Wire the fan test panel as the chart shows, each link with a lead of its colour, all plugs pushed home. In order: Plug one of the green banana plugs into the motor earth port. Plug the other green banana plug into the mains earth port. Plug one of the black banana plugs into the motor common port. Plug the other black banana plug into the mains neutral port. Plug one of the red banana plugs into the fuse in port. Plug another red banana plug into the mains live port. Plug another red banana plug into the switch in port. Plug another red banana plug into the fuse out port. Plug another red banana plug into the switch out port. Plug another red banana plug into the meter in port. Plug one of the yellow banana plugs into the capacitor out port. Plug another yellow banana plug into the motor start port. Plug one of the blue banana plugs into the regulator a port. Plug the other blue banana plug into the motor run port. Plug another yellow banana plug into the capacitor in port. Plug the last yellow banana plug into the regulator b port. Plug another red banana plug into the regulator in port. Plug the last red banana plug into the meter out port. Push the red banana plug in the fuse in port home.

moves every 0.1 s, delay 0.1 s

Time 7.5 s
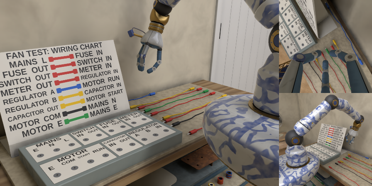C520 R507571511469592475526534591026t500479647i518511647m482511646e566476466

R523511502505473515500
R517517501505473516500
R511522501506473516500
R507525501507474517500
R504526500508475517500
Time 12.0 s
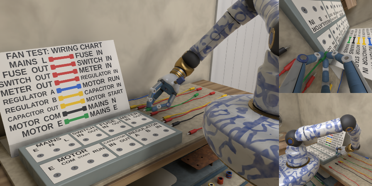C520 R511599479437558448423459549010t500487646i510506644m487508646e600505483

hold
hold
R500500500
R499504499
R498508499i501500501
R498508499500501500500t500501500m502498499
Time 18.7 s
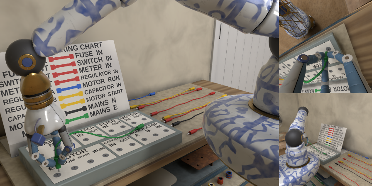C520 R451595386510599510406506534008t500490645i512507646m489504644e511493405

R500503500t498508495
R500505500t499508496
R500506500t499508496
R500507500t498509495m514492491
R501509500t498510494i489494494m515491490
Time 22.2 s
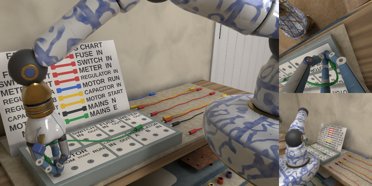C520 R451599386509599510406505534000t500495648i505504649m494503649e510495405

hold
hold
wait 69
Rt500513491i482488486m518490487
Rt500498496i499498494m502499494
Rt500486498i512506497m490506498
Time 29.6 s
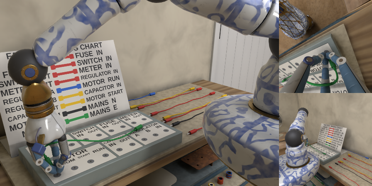C520 R451599386509599510406505534000t500494648i505504649m494503648e510495405

Rt500485499i513507498m488508499
Ri511506501
hold
hold
hold
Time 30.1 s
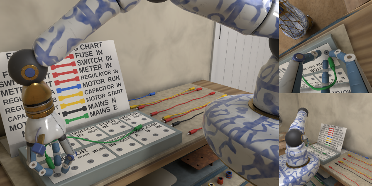C520 R451599386509599510406505534026t500478646i517510646m482510646e510495405

hold
R496497502
R492494504
R490493505
R490494505
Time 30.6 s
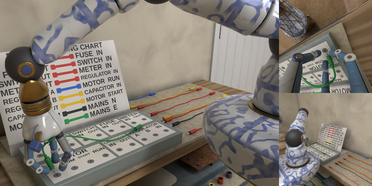C520 R448598387509599509406505534026t500478646i518510647m481511646e510496405

R494496504
hold
R500499500
hold
hold
hold
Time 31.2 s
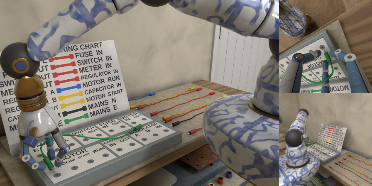C520 R447597388509599510406505534026t500478646i518510647m481511646e510497405

R497501502
R494502504t500502500i498499500m502499500
Rt500504500i496498500m504498500
Rt500504500
Rt500504500i496497500m504497500
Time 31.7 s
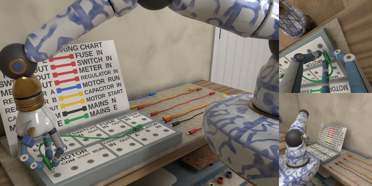C520 R445597389509599509406506534020t500482646i515509647m484509647e509499405

R500500500t500504500i496497500m504497500
Rt500504500i495497500m504497500
Rt500504500i497499500m505498500
Rt500504500i500500499m500501499
Rt500504500m500501499
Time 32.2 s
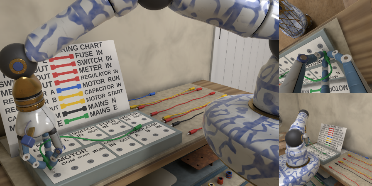C520 R445597389509599510406505534012t500487646i513507647m487507647e509499405

Rt500501500i497499499m502499499
Rt500505497i490495495m510494495
Rt500510494i482490490m518490490
Rt500515491i478488486m522488486
R500496500t500514492
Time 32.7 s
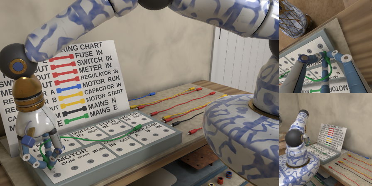C520 R445597389509599510406505534008t500490645i511505646m488505646e509499405

R500493500
R500494500
hold
R500499500
hold
R501499500501500501500
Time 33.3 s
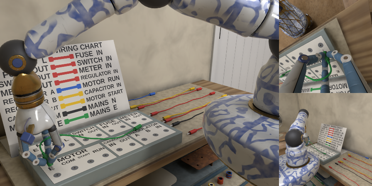C520 R445595389509599510406505534007t500490645i511505646m489505646e509498405

R504498498503500508500
R509497496505500517500
R513496495507500523500
R515496494507500525500
R514498494507500524500
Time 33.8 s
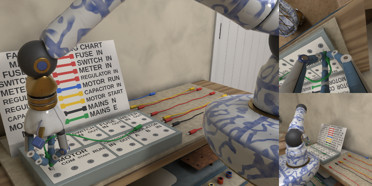C520 R447595388489598516407484534007t500490645i511505646m489505646e515485401

R513499494505500521500
R508499496503500513500
R503499498
hold
hold
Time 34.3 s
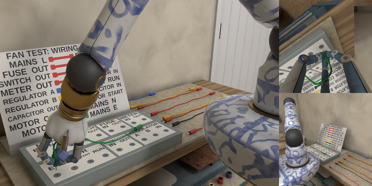C520 R451594386461589523416456531007t500490645i511505646m489505646e525474384

hold
R501502499
R501505499499500500500
R501505499
R500505500
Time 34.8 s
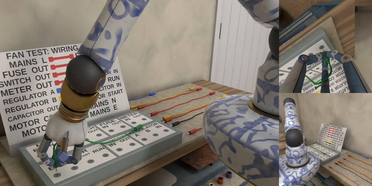C520 R452595386462590522416456532007t500490645i511505646m489505646e525475383

R500505499
R500505499
R500505500
R500506500
hold
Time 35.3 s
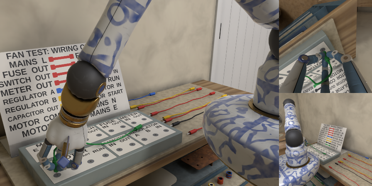C520 R452597385462590522416456532007t500490645i511505646m489505646e524476382

hold
R500501501
hold
R500501501t500516491i476487483m524488484
R500503501t500521487i469484476m530484477
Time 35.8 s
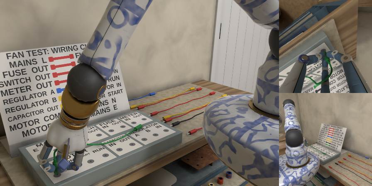C520 R452598385462590522416456532007t500490645i511505646m489505646e524477381

R500506501t500522485i469483474m531483475e496504503
R500508501i468483474e496505502
R499509501t500521486e496506499
R500510500t500520487e496507496
R500511501e496507496
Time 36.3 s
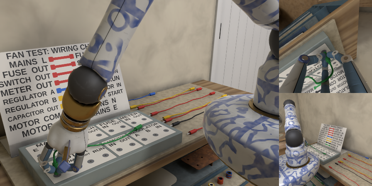C520 R452600385461589522416456532005t500493643i510507646m488504646e523478381

R499510502e497506497
Rt500513491i472485477m530492478e497504500
hold
Rm529492479
Rt500488506i503502502m503507503
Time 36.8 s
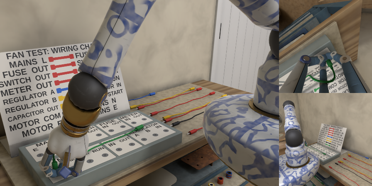C520 R452602384461590522416456532000t500499640i507504644m490497643e522480381

hold
Rt500486506i507504502m495510503
Rt500488504i506504500m495511502
hold
Rt500489504i502502500m497507501
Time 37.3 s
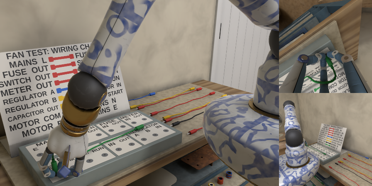C520 R452602385461590522416456532010t500491643i514507646m485503646e522480381

Rt500485505i503502500m497507500
Rt500484506m498507500
R501502502t500482506m499504500
Rt500481506m501500500
R501502502499500498500t500480507m501498500
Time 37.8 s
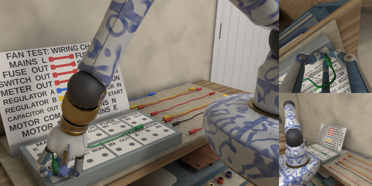C520 R451602385461589522416456532020t500488643i517510646m482512647e522479381

R501498502497500493500t500480507m501498500
R500492503494500488500t500479507
R499487504492500485500t500480506
R498484503491500484500
R497483503491499485500t500502500
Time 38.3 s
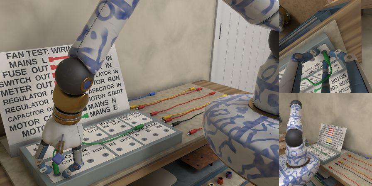C520 R451598386476596514410473535033t500467650i517510646m483510647e518480402

R497486503492499488500t500512497
R498493502495500493500t500514497
R499497500t500509497
hold
Rt500505499i497499500m504498500
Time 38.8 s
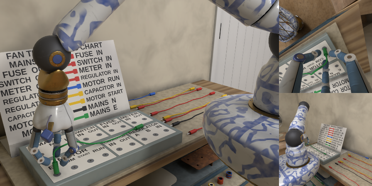C520 R450593387490599506408489537024t500479647i517510646m483510647e517483409

Rt500505500i496498500m504497500
Rt500505500m505497500
Rt500505500i496498500m505497500
Rt500505500i496498500m505497500
Rt500505500i496498500m505497499
